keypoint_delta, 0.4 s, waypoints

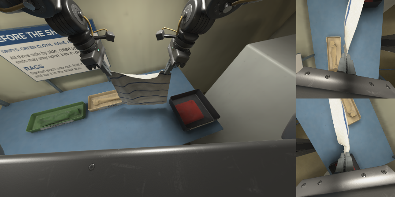R 88 315 354, -25 97 3, -5 -5 100, 2. L -180 314 340, 21 98 4, 6 3 -100, 2. Base. Head -3 57. Camera 671, 0 84 54, 100 0 0

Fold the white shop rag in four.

R500500500500500504501500495 L500500500500500504500500495 B499500500
